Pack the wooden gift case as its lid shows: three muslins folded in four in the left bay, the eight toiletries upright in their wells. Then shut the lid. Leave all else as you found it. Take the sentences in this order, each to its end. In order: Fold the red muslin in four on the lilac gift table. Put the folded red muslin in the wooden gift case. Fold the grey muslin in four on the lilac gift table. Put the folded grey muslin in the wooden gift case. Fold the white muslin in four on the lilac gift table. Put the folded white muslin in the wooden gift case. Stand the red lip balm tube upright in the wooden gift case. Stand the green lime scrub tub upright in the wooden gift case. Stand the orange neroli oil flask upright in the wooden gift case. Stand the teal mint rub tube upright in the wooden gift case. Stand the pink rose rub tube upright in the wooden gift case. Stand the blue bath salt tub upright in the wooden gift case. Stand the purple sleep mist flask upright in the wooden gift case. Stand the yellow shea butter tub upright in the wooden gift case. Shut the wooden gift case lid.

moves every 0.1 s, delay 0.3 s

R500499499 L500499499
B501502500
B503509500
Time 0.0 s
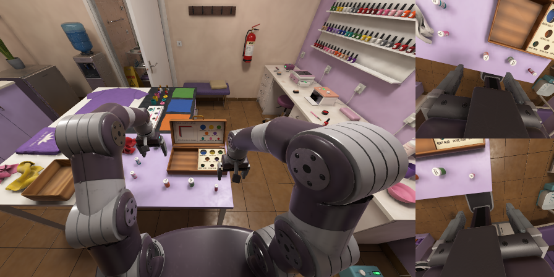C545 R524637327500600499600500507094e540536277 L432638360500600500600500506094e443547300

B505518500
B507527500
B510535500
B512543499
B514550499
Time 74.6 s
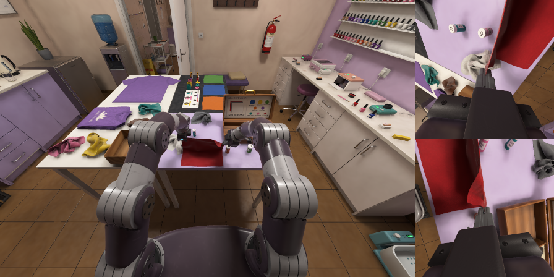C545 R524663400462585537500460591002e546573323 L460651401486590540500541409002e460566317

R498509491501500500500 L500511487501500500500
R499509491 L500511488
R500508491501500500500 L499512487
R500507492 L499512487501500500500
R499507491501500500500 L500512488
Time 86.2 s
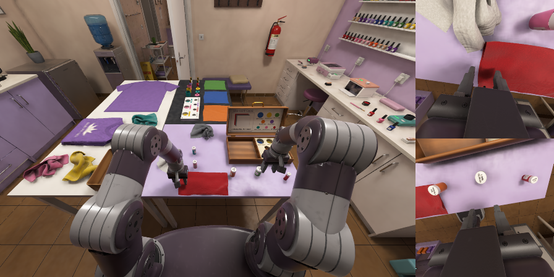C545 R571647342500600500600500500042e555546292 L462679343500600499600500500044e457561308

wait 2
L499500499
hold
L500501499
L500501499
hold
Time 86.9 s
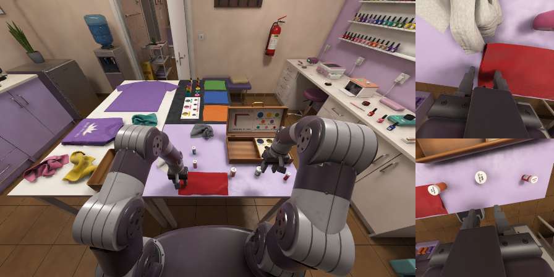C545 R571647342500600500600500500042e555546292 L461680343500600499600500500044e457562309

L499500499
L500501499
L500501499
L500501500
hold
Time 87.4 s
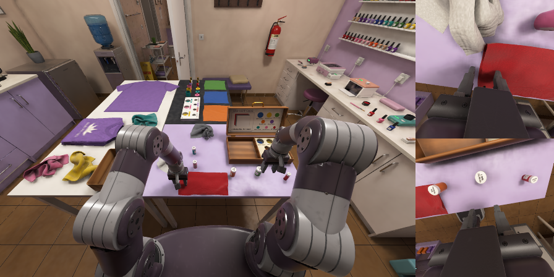C545 R571647342500600500600500500042e554546292 L461681343500600499600500500044e457563309

L499500499
hold
hold
hold
L500500500
R500499499
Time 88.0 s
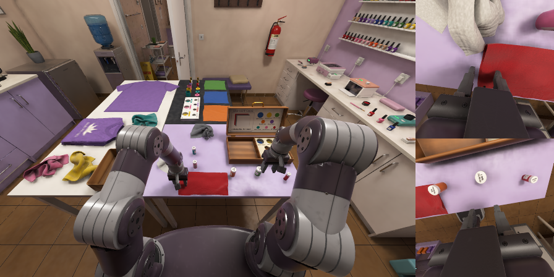C545 R571647342500600500600500500042e554546292 L462682343500600499600500500044e457563309

L500501499
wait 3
L501500499
L503500499
L505501499500500501490
L506501499
L506500499500500500486
L505501499
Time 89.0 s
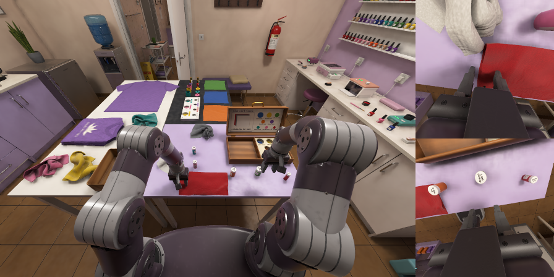C545 R571647342500600500600500500042e555546292 L463682343500600500600500500037e458563309

L505501499500500500490
L506501498500500500490
L505501498500500500493
L502500499500500500494
L500501499500500500495
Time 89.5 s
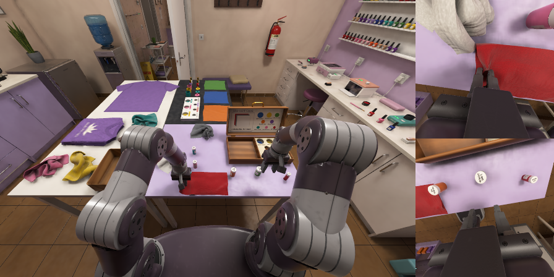C545 R571647342500600500600500500042e555546293 L466682343500600500600500500013e460564309

hold
hold
hold
L499500499
hold
L499501499
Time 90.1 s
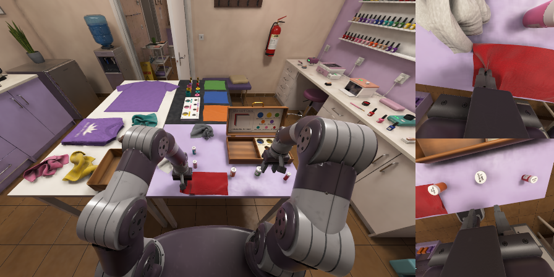C545 R571647342500600500600500500042e554546293 L467682343500600500600500500002e460564309

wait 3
L500499499
L500497499
L499494499
L499492498
L497492498
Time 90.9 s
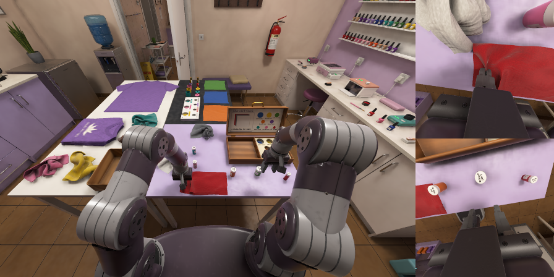C545 R571647342500600500600500500042e555546292 L467681343500600500600500500002e460563309

L494493498
L490495498
L489496498
L490497498
L493498498
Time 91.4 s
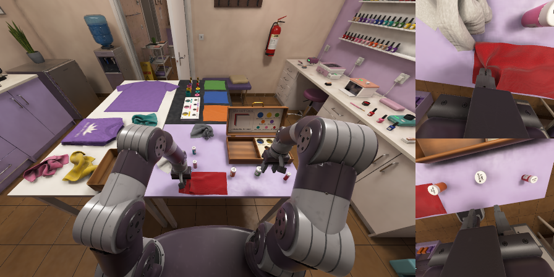C545 R571647342500600500600500500042e554546292 L464678342500600500600500500002e459561307

L496499499
L499499499
hold
hold
L499499499
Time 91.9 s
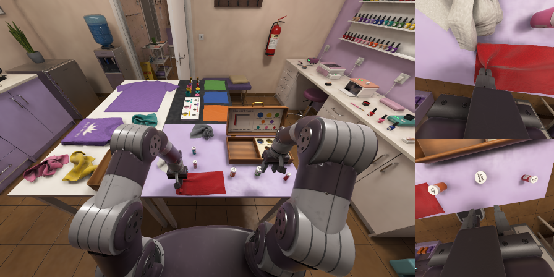C545 R571647342500600500600500500042e555546292 L461677342500600500600500500002e457560306

L498500499
L497502499
L496504499
L494505498
L493506498
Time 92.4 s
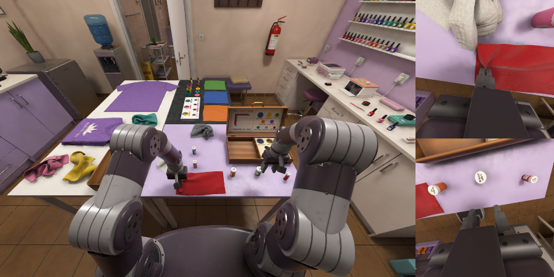C545 R571647342500600500600500500042e555546292 L461677342500600500600500500002e457560307

L494505498
L496502499
L498500499
hold
hold
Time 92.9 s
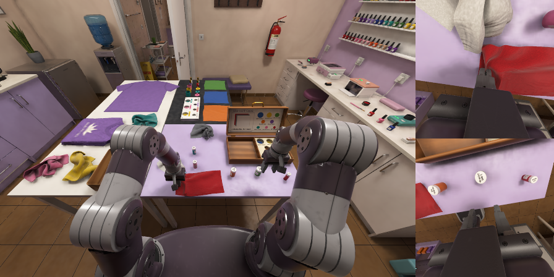C545 R571647342500600500600500500042e555546292 L458680341500600500600500500002e455562308

hold
L500501499
L500502499
L499503499
L499503499
L500503499
L500503499
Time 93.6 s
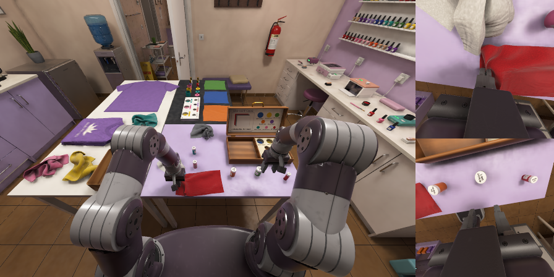C545 R571647342500600500600500500042e555546292 L458681341500600500600500500002e455563309

hold
hold
hold
hold
hold
hold
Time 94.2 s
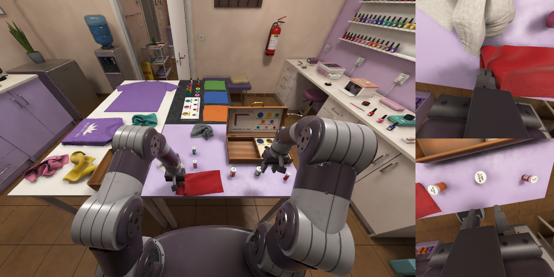C545 R571647342500600500600500500042e555546293 L458682342500600500600500500002e455563309

hold
L499503498
L498502495
L497501492
L496501490
L496501489
L497501489
L497501489
L497501490
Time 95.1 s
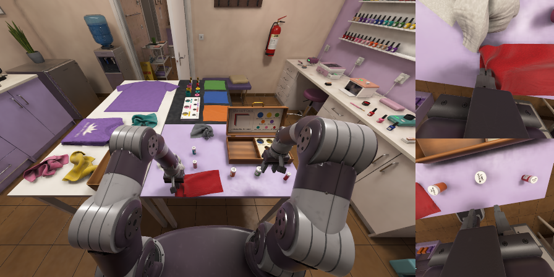C545 R571647342500600500600500500042e555546292 L457682338500600500600500500002e454562307

L497501490
L497501490
L497501490
L496501490
L497501491
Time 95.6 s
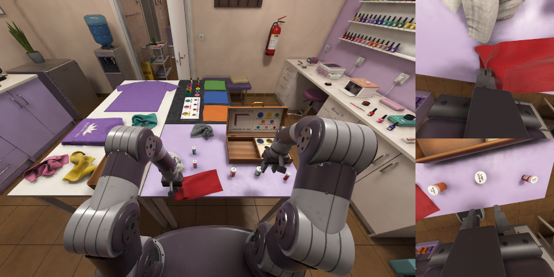C545 R571647342500600500600500500042e555546292 L455682334500600500600500500002e454561306

L498501494
hold
hold
hold
hold
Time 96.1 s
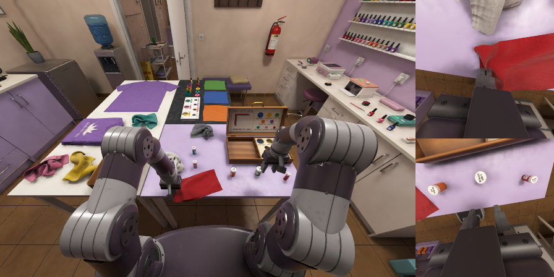C545 R571647342500600500600500500042e555546293 L454682331500600500600500500002e453560305

R494500499
R486501499500499500494
R476501500501498500500
R468502501501497500491
R465504501500497500500
